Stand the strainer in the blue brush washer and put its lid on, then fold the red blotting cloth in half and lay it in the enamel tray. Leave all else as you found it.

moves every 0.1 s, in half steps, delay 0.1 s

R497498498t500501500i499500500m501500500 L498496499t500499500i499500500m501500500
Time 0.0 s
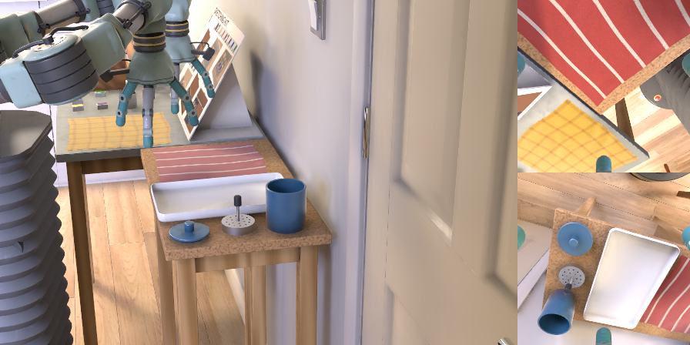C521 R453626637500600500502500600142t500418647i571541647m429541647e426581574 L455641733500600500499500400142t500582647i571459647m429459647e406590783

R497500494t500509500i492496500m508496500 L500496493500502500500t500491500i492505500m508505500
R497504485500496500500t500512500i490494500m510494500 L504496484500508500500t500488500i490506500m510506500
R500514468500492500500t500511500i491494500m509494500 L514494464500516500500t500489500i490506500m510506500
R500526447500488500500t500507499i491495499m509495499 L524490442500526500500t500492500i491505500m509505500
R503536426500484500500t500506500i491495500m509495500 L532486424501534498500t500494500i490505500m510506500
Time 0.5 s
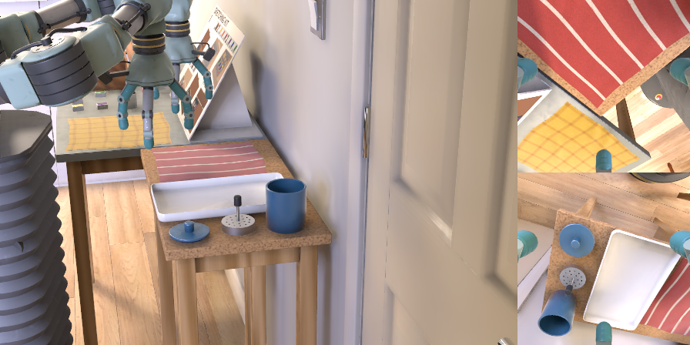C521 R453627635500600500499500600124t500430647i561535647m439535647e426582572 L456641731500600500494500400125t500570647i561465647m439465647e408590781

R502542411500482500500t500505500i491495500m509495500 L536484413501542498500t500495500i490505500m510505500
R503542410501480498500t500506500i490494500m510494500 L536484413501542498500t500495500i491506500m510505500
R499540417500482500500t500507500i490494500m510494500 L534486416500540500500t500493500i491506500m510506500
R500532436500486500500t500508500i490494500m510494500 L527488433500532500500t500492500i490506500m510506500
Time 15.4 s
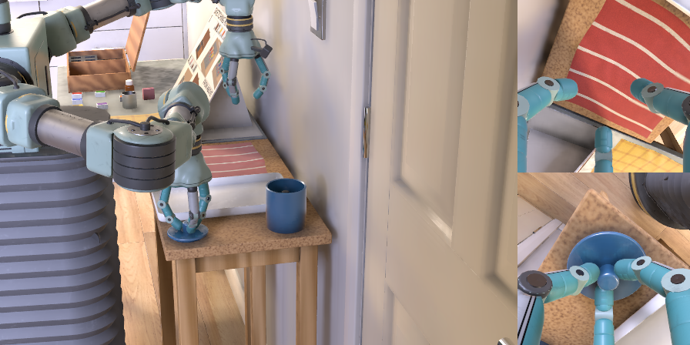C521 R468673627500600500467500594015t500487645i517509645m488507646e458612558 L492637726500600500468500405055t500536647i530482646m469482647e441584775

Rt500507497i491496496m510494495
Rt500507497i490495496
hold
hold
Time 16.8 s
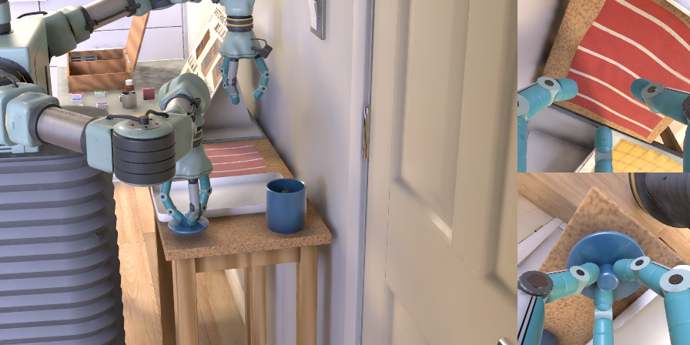C521 R469667627500600500467500594014t500487646i517509646m488506646e459609558 L492637726500600500468500405055t500536647i530482646m469482647e441584775

R560420516t500510495i487494493m513493493
R580424521t500511495i485493492m515492492
R590430524
R594438524i486492492
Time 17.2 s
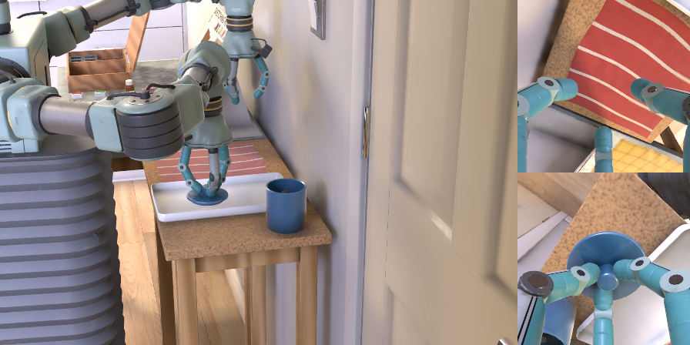C521 R481653630500600500467500594013t500488646i516509645m488506646e461600561 L492637726500600500468500405055t500536647i530482646m469482647e441584775

R596448525m515492491
R599466525
R599484525
R596496525
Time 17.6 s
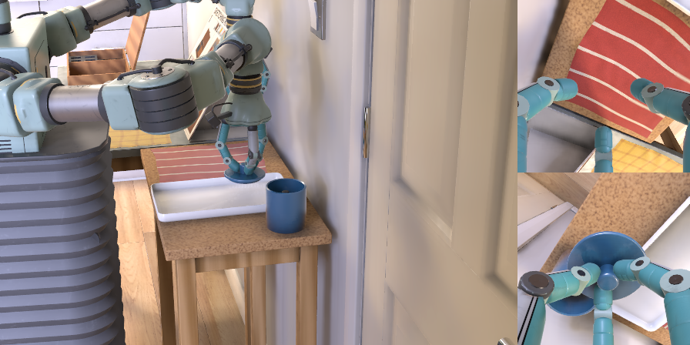C521 R499645634499600500467499594013t500488646i516509645m488506646e465593571 L492637726500600500468500405055t500536647i530482646m469482647e441584775

R587500522
R566500517499500497500
R542500511
R520498505
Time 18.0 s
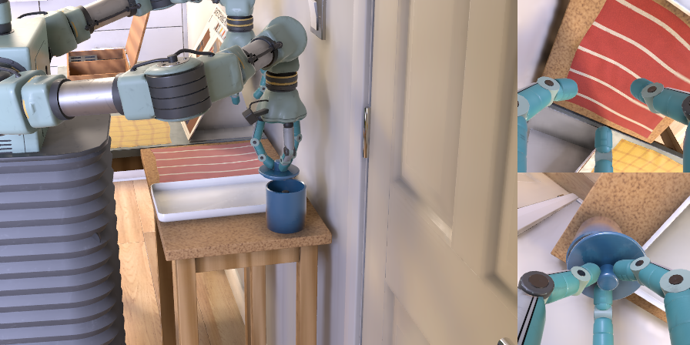C521 R514645638499600500467500594013t500488646i516509645m488506646e470592582 L492637726500600500468500405055t500536647i530482646m469482647e441584775

hold
hold
hold
R498504499
R501512498
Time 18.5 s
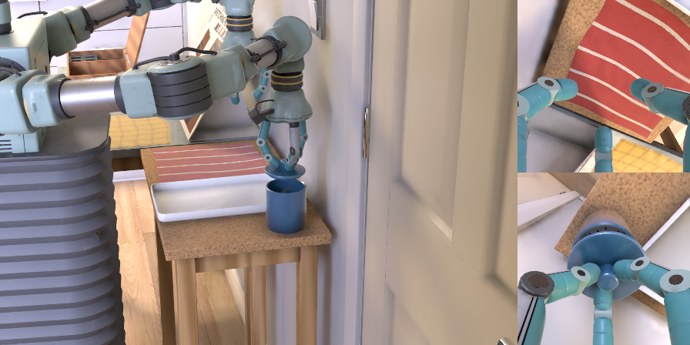C521 R516645638500600500467500594013t500488646i516509645m488506646e471592584 L492637726500600500468500405055t500536647i530482646m469482647e440584775

R501520498
R501522498
R498522499
R498522499
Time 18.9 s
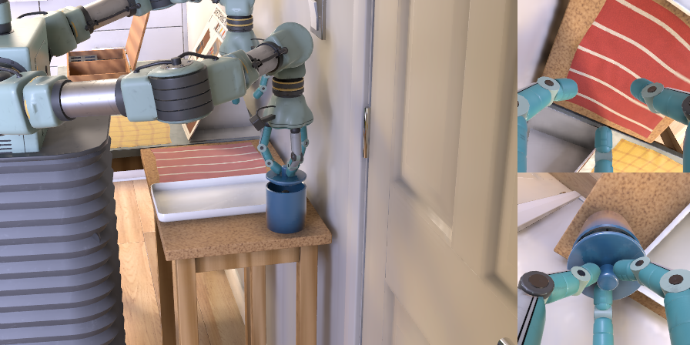C521 R516649638500600500467500594013t500488646i516509645m488506646e471594584 L492637726500600500468500405055t500536647i530482646m469482647e440584775

R497520498
R498516499
R497510501
R497502501i486491492m515493492
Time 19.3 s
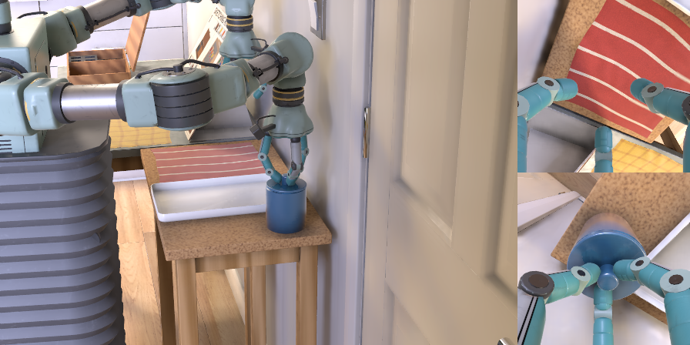C521 R516653638500600500467500594013t500488646i516509645m488506646e471596583 L492637726500600500468500405055t500536647i530482646m469482647e440584775

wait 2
Rt500505497i493496496m508497496
Rt500499500i499500500m501500500
R498496499t500499500i501501500m499501500
R498492499t500498500i502501500m498501500
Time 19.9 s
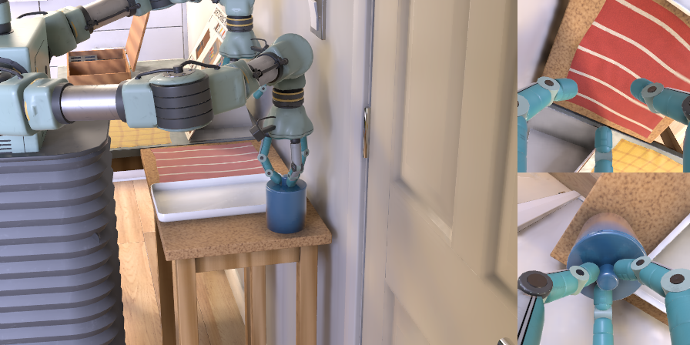C521 R517653638500600500467500594015t500486646i517509645m488506646e471597583 L492637726500600500468500405055t500536647i530482646m469482647e441584775

R498482499t500497500i503502500m497502500
R494470503t500490500i507504500m492505500
R479460520500498500500t500482500i514508500m485509500
R463460541500494500500t500483501i513508501m485509501
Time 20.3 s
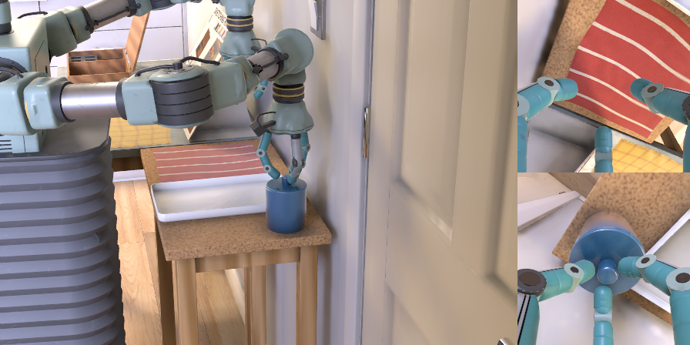C521 R516650638500600500467500594028t500479646i522513646m482509646e471595584 L492637726500600500468500405055t500536647i530482646m469482647e441584775

R442470566500490500500i507504501
R427486583500488500500i501501500
R418496594500488500500t500498500i499500500m498502500
R417502596500488500500
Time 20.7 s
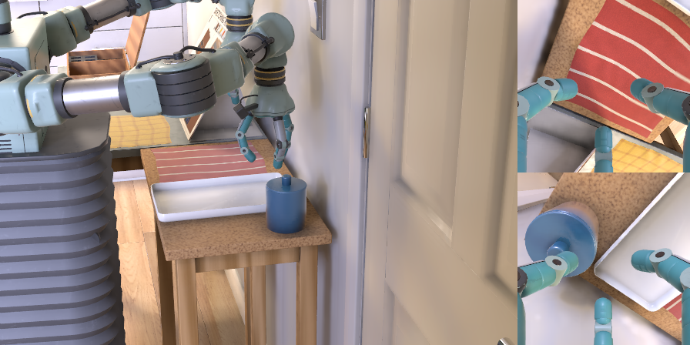C521 R506646650500600500461500592054t500465647i532518646m470517647e472592588 L492637726500600500468500405055t500536647i530482646m469482647e440584775

R417506596500488500500
R418510594500488500500
R418514594502488501500
R418516591502486501500
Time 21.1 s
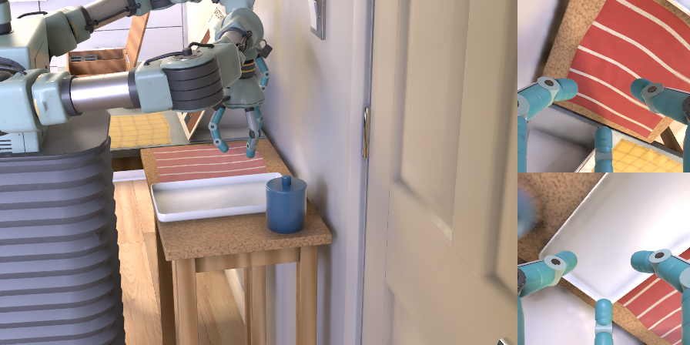C521 R492647668501600499455501589055t500464647i531518646m469518647e474593599 L492637727500600500468500405055t500536647i530482646m469482647e441584775

R418520591502486501500
R419522592500486500500 L498498499
R419524592500488500500 L500508500
R419522592500488500500 L502522504
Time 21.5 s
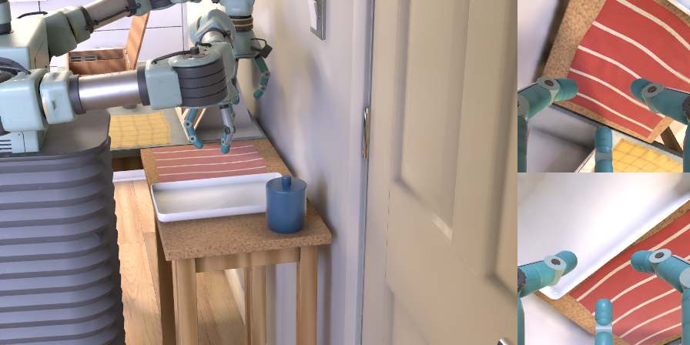C521 R478652686500600500447501585055t500464647i531518646m469518647e476596614 L492637727500600500468500405055t500536647i530482646m469482647e441584775

R419524592502488501500 L507542508
R420524590502488501500 L512556511
R420524590502488501500 L515564513
R421522589500488500500 L515566513
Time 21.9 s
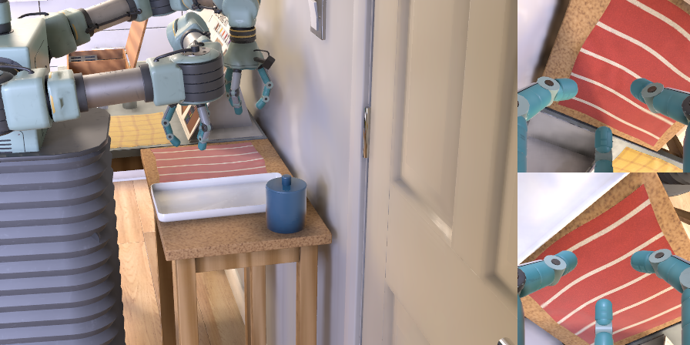C521 R464656703500600500441500581055t500464647i531518646m469518647e474600632 L493645729500600500468500405055t500536647i530482646m469482647e441588775

R424522583500488500500 L514566512
R431518576500488500500 L514564512
R447514557 L510552510
R465508537503494499500 L508538507
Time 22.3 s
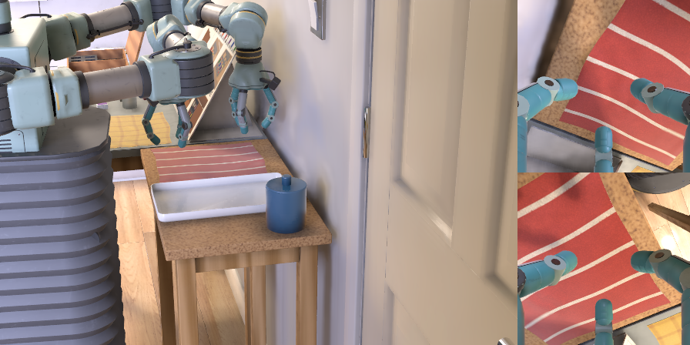C521 R451661719500600499435501576055t500464647i531518646m469518647e468603649 L497658731500600500468500405055t500536647i530482646m469482647e442595776

R484504516 L503520502
hold
hold
R497496498 L498496499500498500500
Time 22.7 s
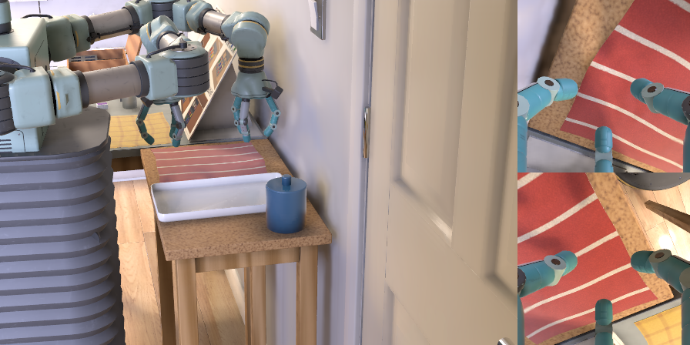C521 R448662722500600500434500575055t500464647i531518646m469518647e466604655 L498662732500600500468500405055t500536647i530482646m469482647e443599776

hold
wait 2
R499498497
R500498496 L499496495
hold
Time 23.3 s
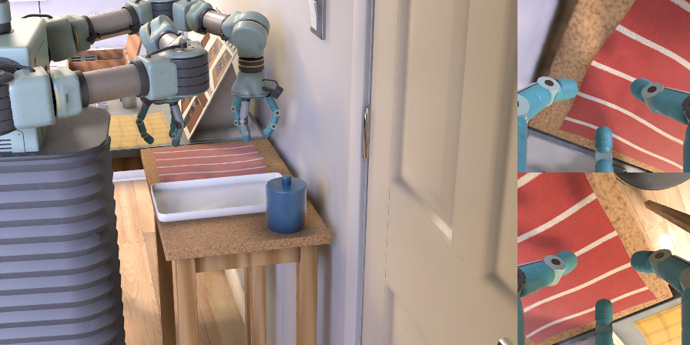C521 R448662723500600500434500575055t500464647i531518646m469518647e466604655 L498662732500600500469500405055t500536647i530482646m469482647e443599776

R499498495
hold
hold
hold
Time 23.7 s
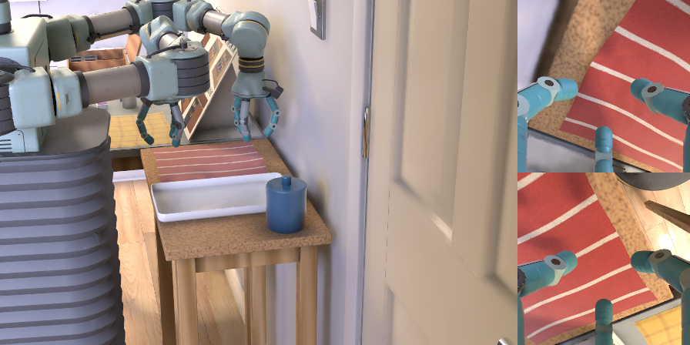C521 R448662722500600500434500575055t500464647i531518646m469518647e466604654 L498662732500600500469500405055t500536647i530482646m469482647e443599776

R497508498 L500506500
R494520499 L502518501
R490538501 L502538504
R487550502 L504550505
R490550501 L502552504
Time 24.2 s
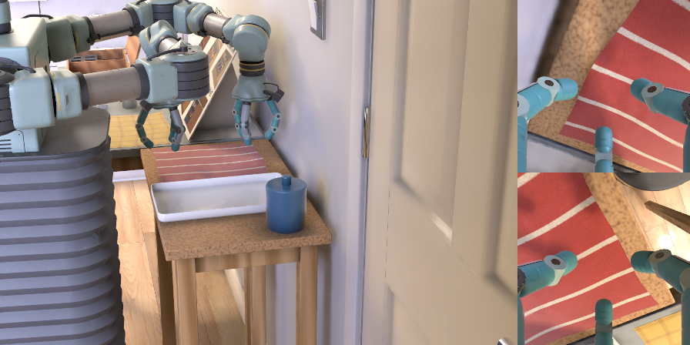C521 R447665722500600500434500575055t500464647i531518646m469518647e466606655 L498665732500600500469500405055t500536647i530482646m469482647e443601776

R493544500 L501542503
R497532498 L500532500
R497526498 L498524499
R498514496 L499514497
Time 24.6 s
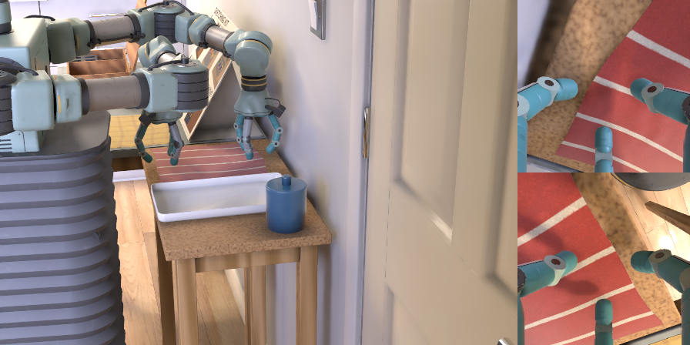C521 R446674723500600500433500575055t500464647i531518646m469518647e465612655 L499674733500600500469500405055t500536647i530482646m469482647e443606776

hold
hold
hold
R503502499t500505500i496498500m504498500 L495500497t500495500i496502500m504503500
R505502499 L492500498
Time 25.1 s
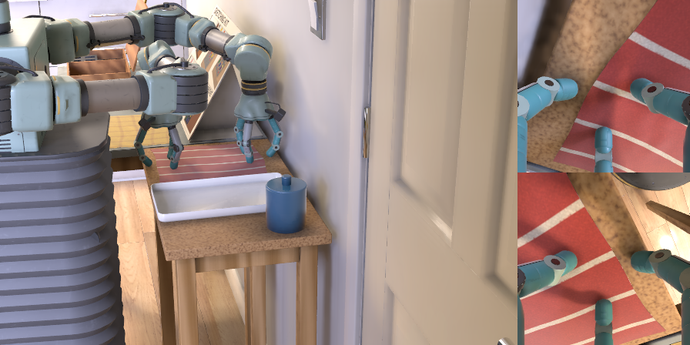C521 R446676723501600500434500575055t500464647i531518646m469518646e465613655 L499675733500600500469500405055t500536647i530482646m469482646e444607775

R507502500t500505500i496498500m504497500 L490500497t500495500i496502500
R507502500t500506500i496498500m504496500 L489500496t500495500i496502500m504504500
R507502500t500506500i496498500 Lt500495500i496502500m504504500
Rt500506500i496498500m503496500 L490500497t500495500i496503500m504504500
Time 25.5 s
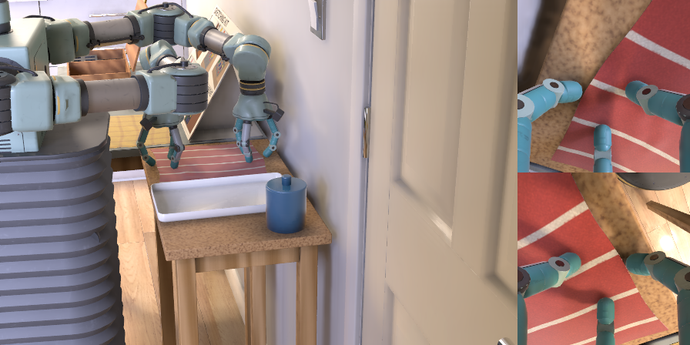C521 R447675723500600500434500575047t500469647i527516646m473518647e465613655 L498675733500600500468500405046t500530647i526485646m473483647e443607776

R504502500t500506499i496498500m503496500 Lt500495500i496503500m504504500
R504502500t500501499i497497500m503496500 L492500498t500495500i496503500m504504500
R504502500i497497500m503496500 Lt500494500i496502500m504504500
R504502498t500499500i496498500m503496500 L493502496t500494500i496502500m504504500
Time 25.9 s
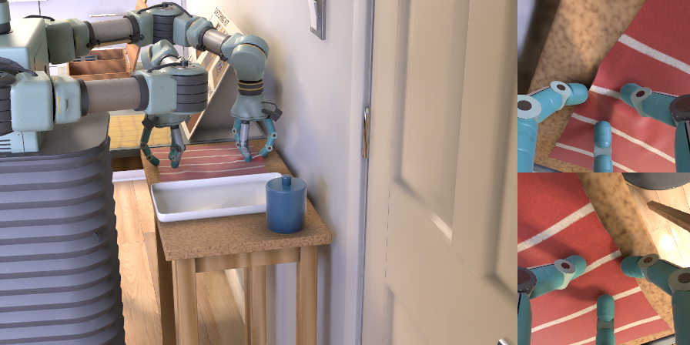C521 R448676723501600500434500575038t500473646i522513646m476516646e465613655 L497675733500600500469500405036t500525647i521488647m477485647e443607777

R504502498i496498500m503496500 L493502496t500494500i496502500m504504500
R505502496i496498500 Lt500493499i496502500m505504500
R506502497t500499500i496498500m503495500 L494502499t500493499i496502500m505504499
Ri496498500m498497500 L494502499t500493499i496502500m505504499
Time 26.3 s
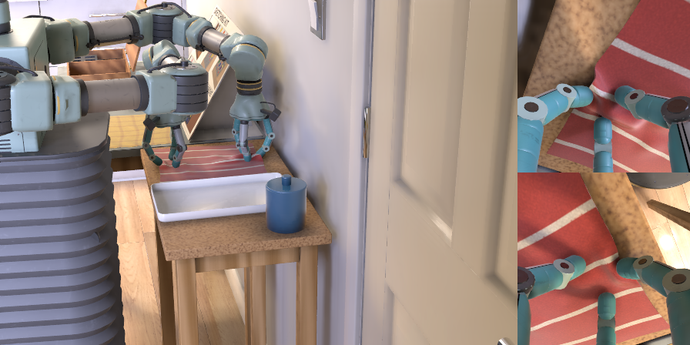C521 R448676724500600501433500575034t500473646i519511647m479516647e465613655 L496675733500600500469500405025t500519647i517490647m481488647e442607777

R506502497i496498500 L493502496t500495500i496503500m505504500
Ri495497500 Lt500495500i495503500
R506502497 L494502494t500495500i495503500m500502500
R508502498i495496499 L494502494t500495500i495503500
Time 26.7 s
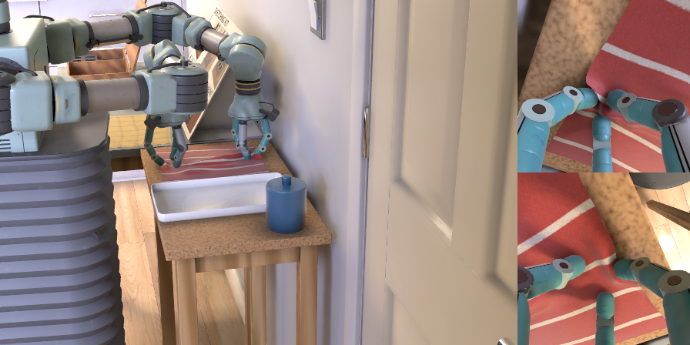C521 R449675724500600500433500575032t500472646i516510647m478514646e465613655 L495675733500600500469500405015t500512647i512493647m485488648e442607777

Ri494495499 Lt500495500i495503500
R508504498 L495502497t500494499i494503499
Ri493495499 L494502499t500494500i494504499
Lt500495499i498502498
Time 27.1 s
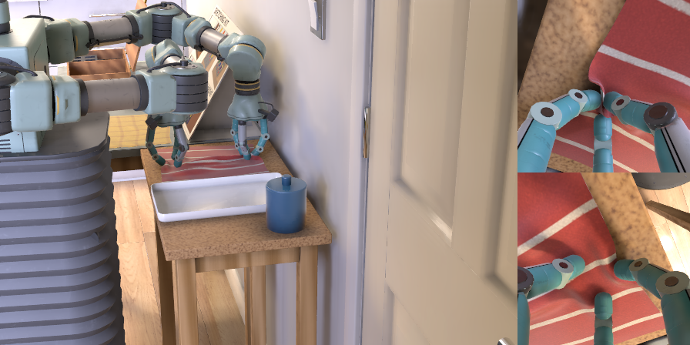C521 R449675723499600500433499575032t500472646i516510648m477513646e465613655 L495675732500600500468500405009t500508648i509494648m484490647e442607777

Ri493494498 Lt500486492i482511489m516509492
Ri492494498 Lt500476483i469519475m529517480
Lt500469476i461525462m535520470
R507506500i492494498 Lm530518473
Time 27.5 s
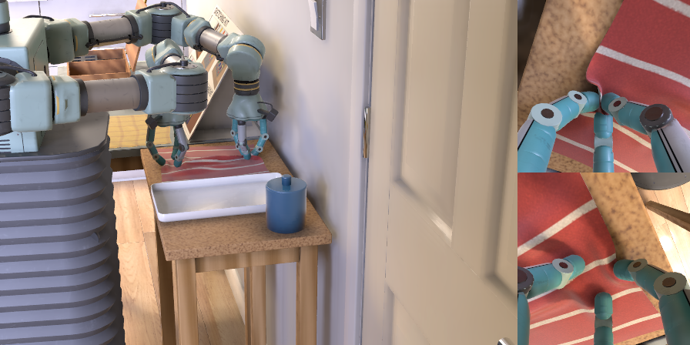C521 R449675723499600500433499575032t500472646i515510649m477513646e465613655 L495675732501600500468500405003t500505647i508493648m490494644e442607777

Ri491493497 Li463524463
Ri491493497 Lm527518475
Ri490493497
hold
Ri490493497
Ri489493496
Ri489493496
hold
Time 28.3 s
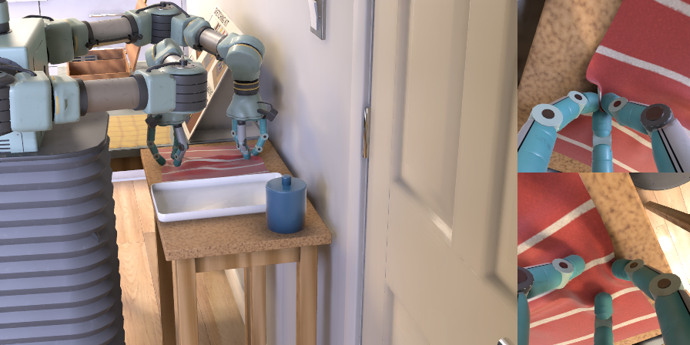C521 R449675724499600500433499575030t500472646i513508650m477513646e465613655 L495675732501600500468500405000t500505647i507493648m493494643e442607777

Ri489493496
R508500498 L497496501
R506492497 L497486501
R502474497i491494497 L500470500
R495452497i495496499 L499452497
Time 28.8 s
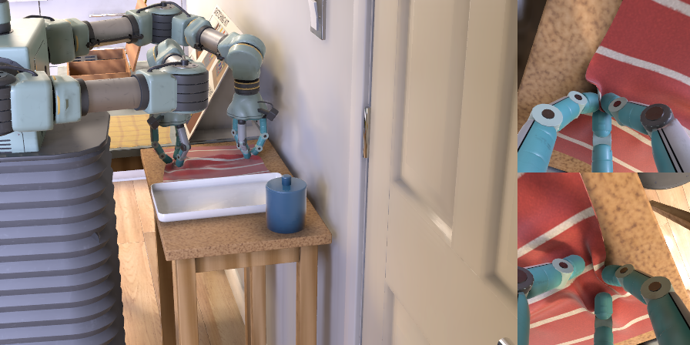C521 R450675724500600500434500575023t500472646i504503647m477513646e465613655 L495674733500600500468500405000t500505647i507493648m493494643e442606778

R492448498t500508498i491494494m510494496 L499448497
R493456496t500500501i499500500m501500500 L497456498
R495474497t500503501i500500501m503499501 L498474499
Rt500503501m501500502
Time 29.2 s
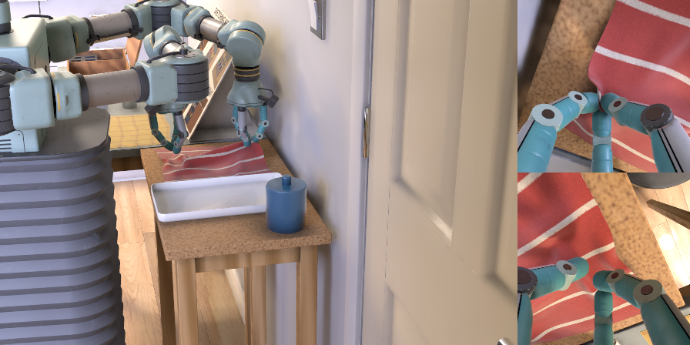C521 R449667723500600500434500575016t500475646i499499645m481511645e465607655 L495666733500600500468500405000t500505647i507493648m493494643e442602778

Rt500505500i502501501m503498501
Rt500505500i503502500m504497500 L499496497
Rt500505500m505497500
Rt500505500m505497500
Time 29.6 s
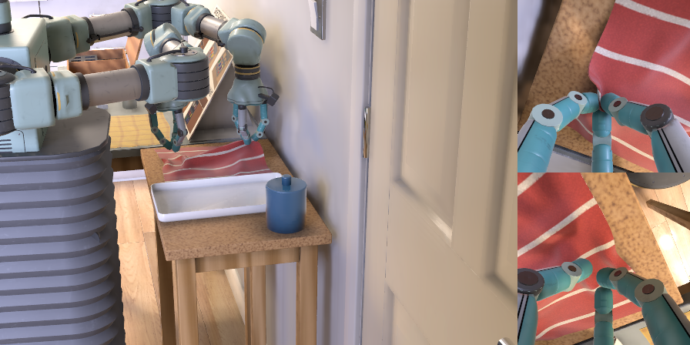C521 R450666723500600500434500575010t500480647i502501646m484509647e465606655 L495666733500600500468500405000t500505647i507493648m493494643e442601778

Rt500505500m505497500
Rt500505500m505497500
Rt500505500m505497500
Rt500505500m505497499
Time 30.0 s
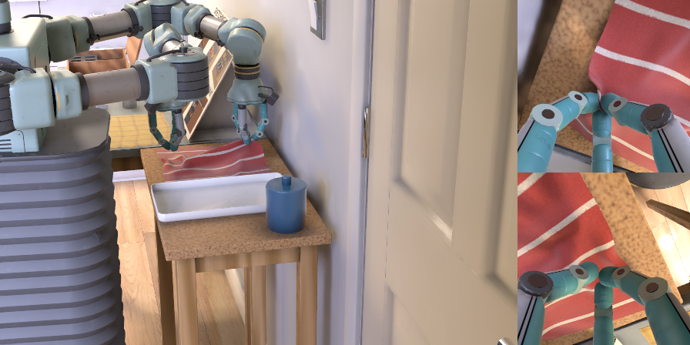C521 R450666723500600500434500575003t500487647i503502646m489506647e465606655 L495666733500600500468500405000t500505647i507493648m493494643e442601778

Rt500497500i510506500m497502499
Rt500488500i517510500m489507499
Rt500480499i522513500m482511499
Rt500480499i520512500m481511500
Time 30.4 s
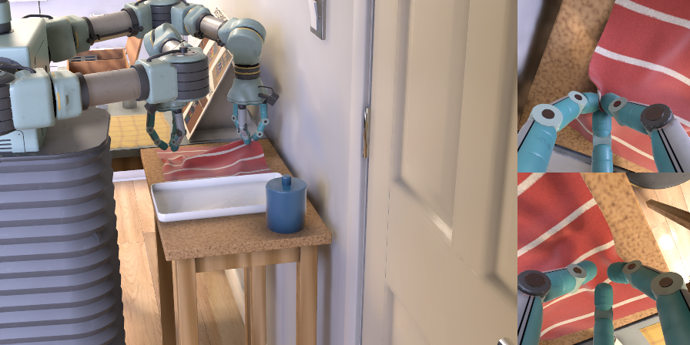C521 R450666723500600500434500575019t500481647i514508646m485509646e465606655 L495666733500600500468500405000t500505647i507493648m493494643e442601778

Rt500487500m487507500
hold
hold
hold
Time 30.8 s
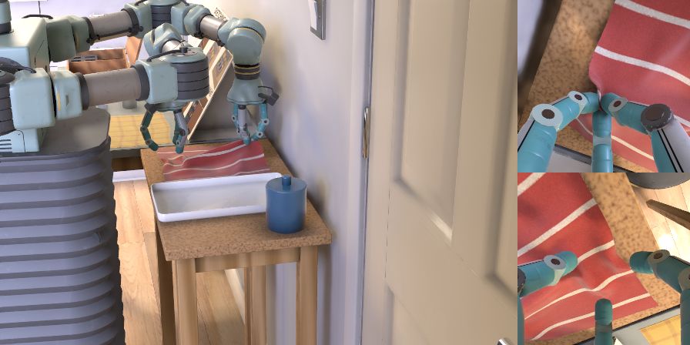C521 R450666723500600500434500575055t500464647i531518646m469518646e465606655 L495666733500600500468500405000t500505647i507493648m493494643e442601778

hold
R498498499
hold
R498500499
R498502496
R498502496
R498502496
R498502499
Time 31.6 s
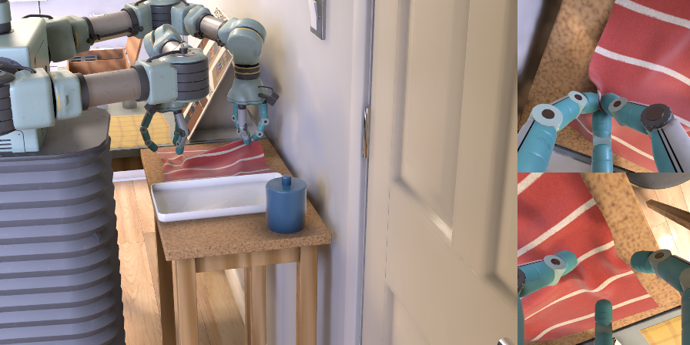C521 R450667723500600500434500575055t500464647i531518646m469518646e465607655 L495666733500600500468500405000t500505647i507493648m493494643e442601778

R498502499
R498502499
hold
hold
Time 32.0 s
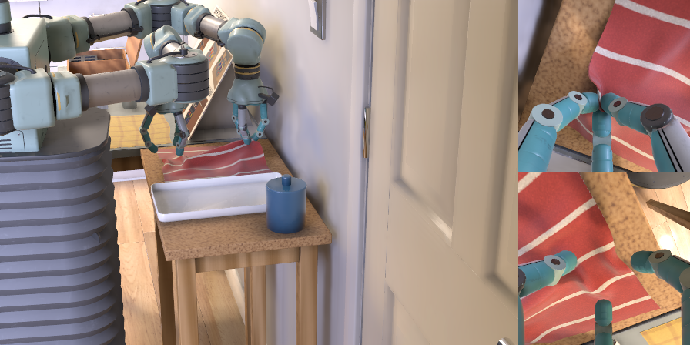C521 R450668724500600500434500575055t500464647i531518646m469518646e465607655 L495666733500600500468500405000t500505647i507493648m493494643e442601778

R498500496
R498508496
R498518496
R498526499
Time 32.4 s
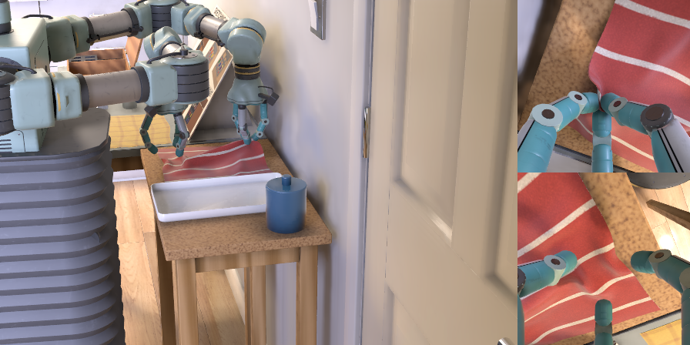C521 R449668723500600500434500575055t500464647i531518646m469518646e465608655 L495666733500600500468500405000t500505647i507493648m493494643e442601778

R498530499
R498530499
R499526497
hold
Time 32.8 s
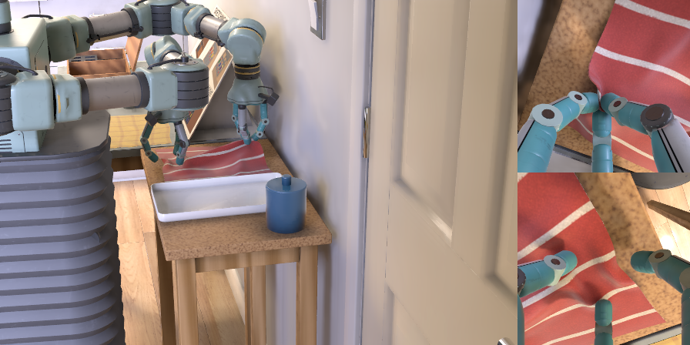C521 R449674723500600500434500575055t500464647i531518646m469518646e465611655 L495666733500600500468500405000t500505647i507493648m493494643e442601778

hold
hold
R501502498t500505500i496498500m504498500
R503502499
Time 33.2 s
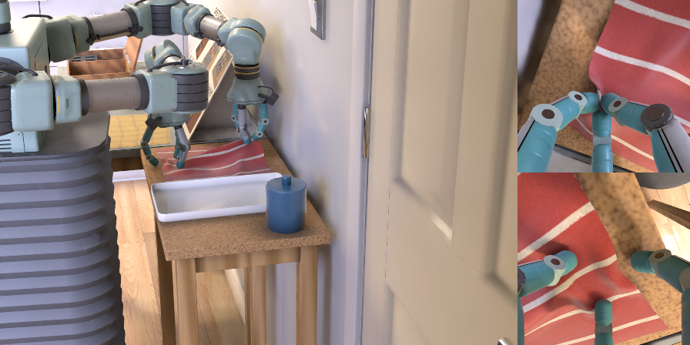C521 R450676723501600500434500575055t500464647i531518646m469518646e465613655 L495666732500600500468500405000t500505647i507493648m493494643e442601778

R505502499t500505500
R507502500t500506499i497498500m504497500
R507502500i497498500
Rt500505500i497498500m503496500
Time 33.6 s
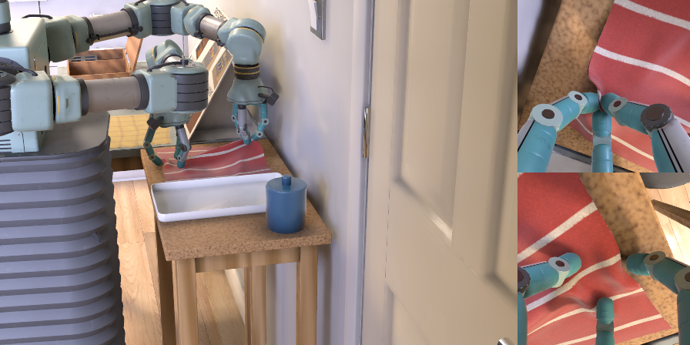C521 R451676724501600500434500575046t500469646i526516646m473518646e465612655 L495666732500600500468500405000t500505647i507493648m493494643e442601778

R504502498t500504500i497498500m502496500
R504502498499502502500t500504500i497498500m502495500
Rt500505500i497498500m503496500
R503502499t500505500i497498500
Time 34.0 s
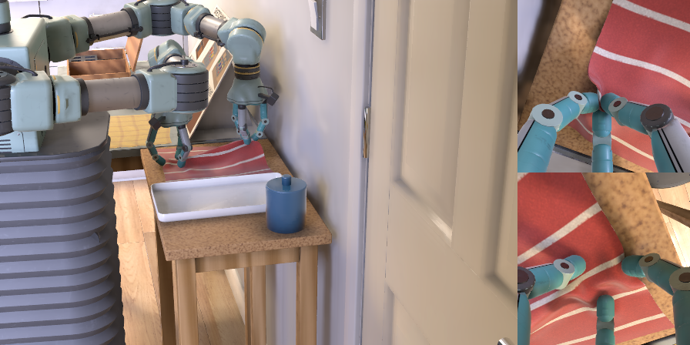C521 R451676724500600500434500575039t500473646i523513646m476516646e465612655 L495666732500600500468500405000t500505647i507493648m493494643e442601778

R503502499t500501500i497498500m503496500
R504502500t500499499i497498500m503496500
R504502500t500499500i496498500m503496500
Rm503496500
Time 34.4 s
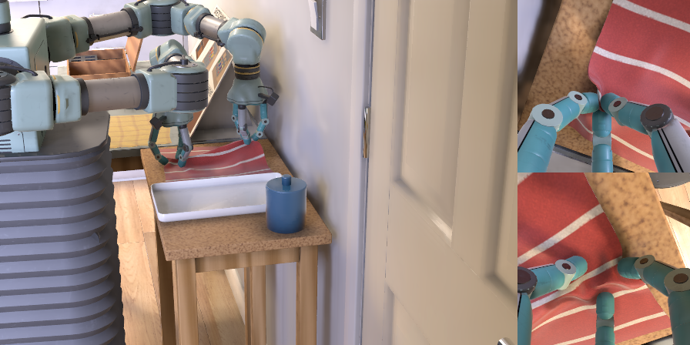C521 R452676724500600500434500575033t500474646i519511646m479514646e465612655 L495666733500600500468500405000t500505647i507493648m493494643e442601778

R505502496i496498500m502496500
R505502496t500499500i496498500m503496500
R506502497i496498500m503496500
Ri496498500m503496500
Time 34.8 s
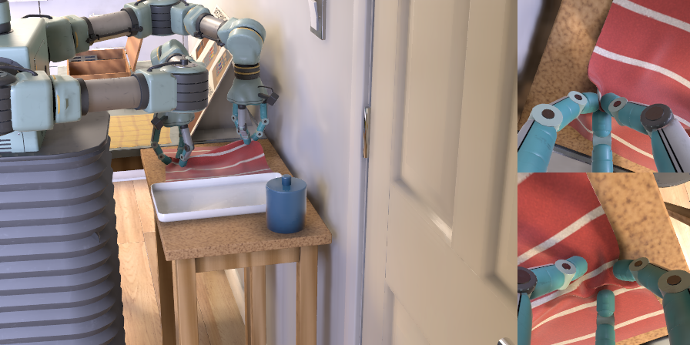C521 R453676724500600500434500575027t500474646i515509646m482513646e465612655 L495666733500600500468500405000t500505647i507493648m493494643e442601778

R504502498i496498500m503495500
R505502496i496497500m500496500
Ri496497500m498497500
Ri496497500
